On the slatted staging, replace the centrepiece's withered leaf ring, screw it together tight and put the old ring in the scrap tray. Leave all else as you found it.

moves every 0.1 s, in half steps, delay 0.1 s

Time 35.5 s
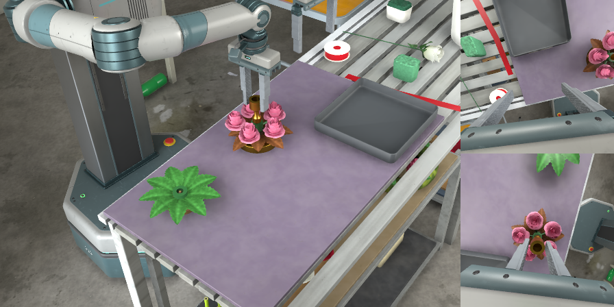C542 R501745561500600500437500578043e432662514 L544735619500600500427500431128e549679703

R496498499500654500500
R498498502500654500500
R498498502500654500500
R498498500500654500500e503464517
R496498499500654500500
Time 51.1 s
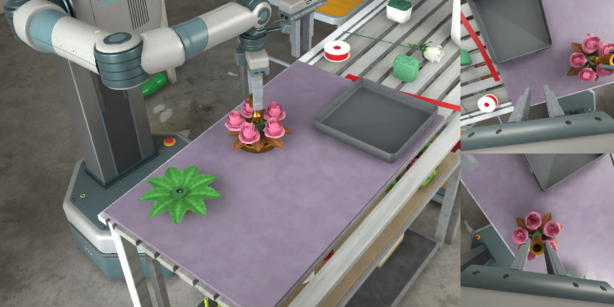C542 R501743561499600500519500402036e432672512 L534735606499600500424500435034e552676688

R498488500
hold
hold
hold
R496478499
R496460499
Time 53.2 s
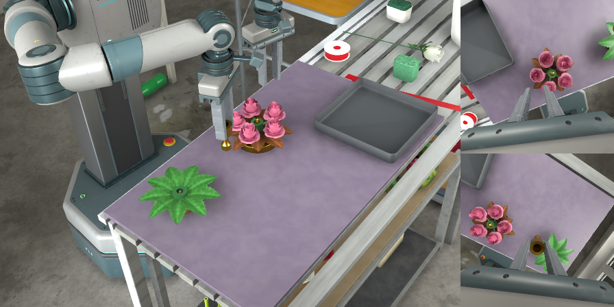C542 R480729511500600500459500409036e395666490 L507736570499600501416500446034e549674640

R442496367498548500500e433504478 L459570451
R444496370498548502500e440500483 L479554475498502500500
R444494370498548502500 L489532492
R442496369500548502500
R442496369500548500500
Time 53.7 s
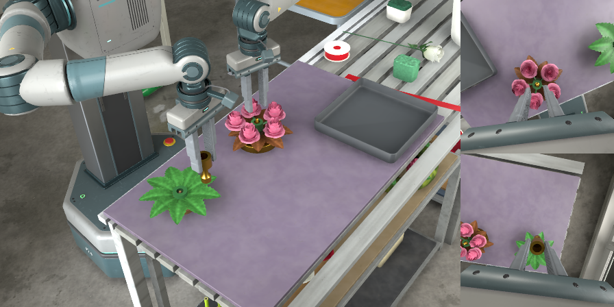C542 R469729485499600500432500427036e383666486 L501747561500600500415500448034e546680632

R442498369498548500500
R442498367498548500500
R444498370498548500500
R442496369498548500500
R444496370498548500500
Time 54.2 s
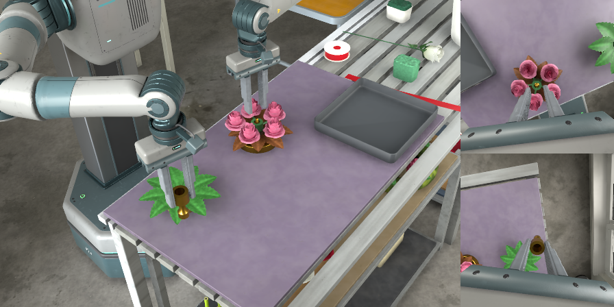C542 R458729459500600501412500453036e377668485 L500747561500600500414500448034e547680632

R443496372498548500500
R449496385498544502500
R457496403498536502500
R472496437498524502500 L500498502
hold
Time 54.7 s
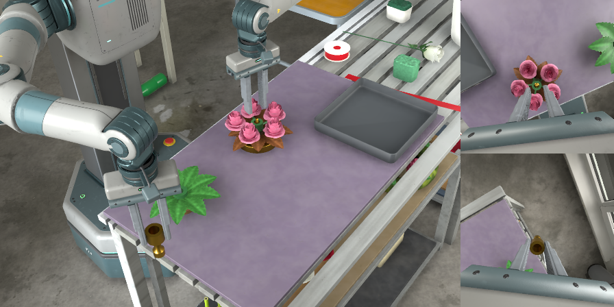C542 R447729435500600501402500480036e379669485 L500747561500600500415500448034e547680632

hold
hold
hold
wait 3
R503494507 L501498504
hold
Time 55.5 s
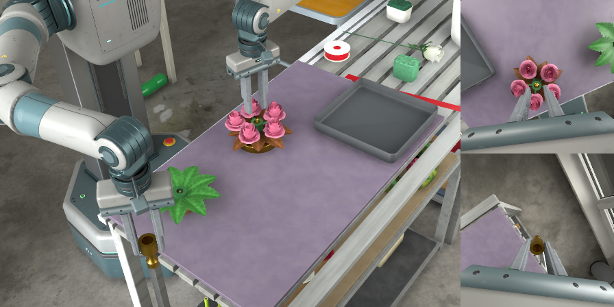C542 R446729432499600500401499484036e380670485 L500747561500600500414500448034e546680632

R503494507
hold
hold
hold
L499524504
L501548504500498500500e500526498
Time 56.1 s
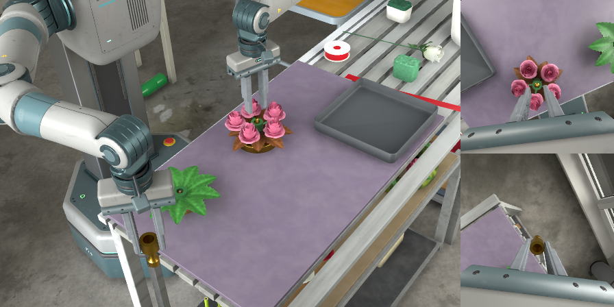C542 R447729433499600500401499484036e380669485 L501747561500600500414500448034e547680633

L501562504e502532500
L502556502
L499546504
L500534502
L500520502
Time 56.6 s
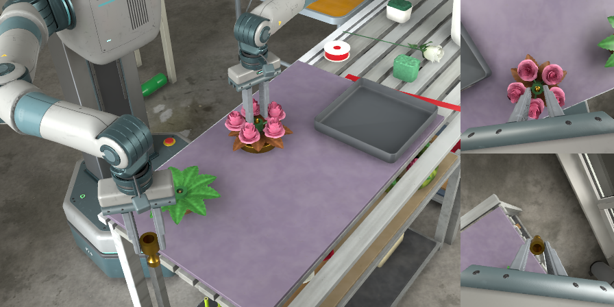C542 R447729433499600500401499484036e380669485 L501758561500600501415500447034e547685632

L500510502
hold
L499502504500500500497
hold
L500500502500500500497
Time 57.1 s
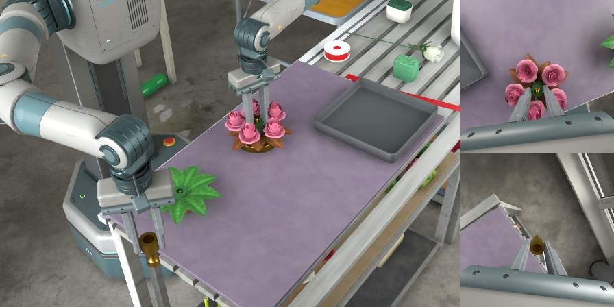C542 R447729433499600500401499484036e380669485 L501760561500600500415500447031e547686632

hold
hold
L500498502500500500496
L500498502500500500509
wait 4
L500484502
L500468502
L499452504
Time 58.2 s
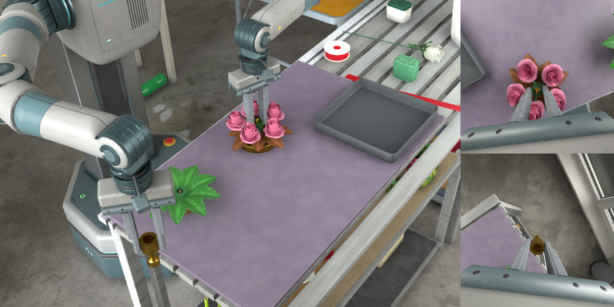C542 R447729433499600500401499484036e380669485 L501759561500600501415500447029e547685632

L499442504
L499434504
L504428509500500500497
L522440539500500500496
L541456576500500500509
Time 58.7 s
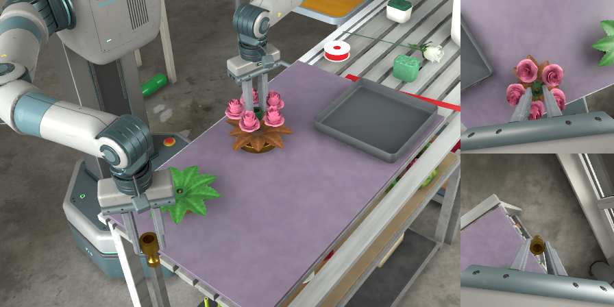C542 R447729433499600500401499484036e380669485 L501747562500600501415500447029e547679634

L557474608e534488620
L567486627500500500497
L570494631500500500509
L570500633
L567516629
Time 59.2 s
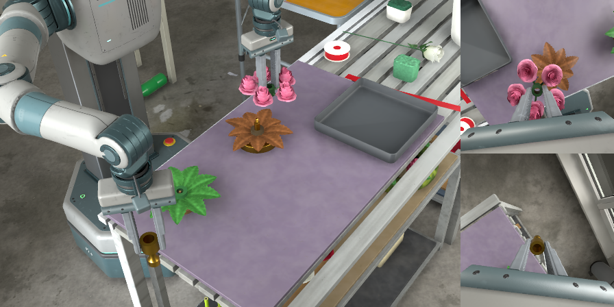C542 R447729433499600500401499484036e380669485 L513743583500600500415500448028e553678661

L562536621
L552570601
L541596578e498546589
L526608552
L514598530
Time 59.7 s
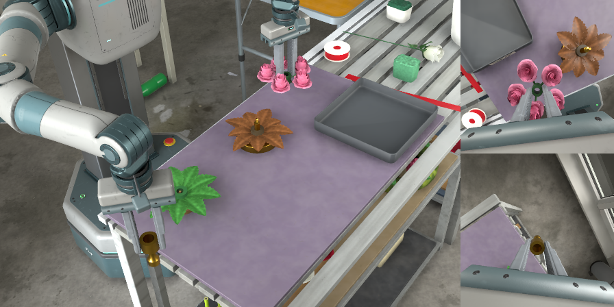C542 R447728433499600500401499484036e380669485 L524754603499600500415500447028e554686683

L505568515
L501536506
hold
hold
hold
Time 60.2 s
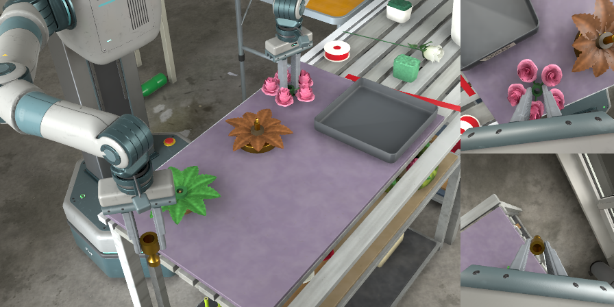C542 R447729433499600500401499484036e380669485 L525765605500600500415500447028e553690685

hold
hold
hold
L498498500
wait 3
L498506502
L498512502
L498518502
L500518500
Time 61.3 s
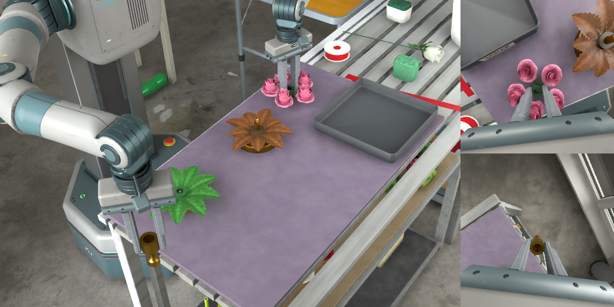C542 R447729433499600500401499484036e380669485 L525767605500600500415500447028e553691685

hold
hold
L498500502
hold
hold
hold
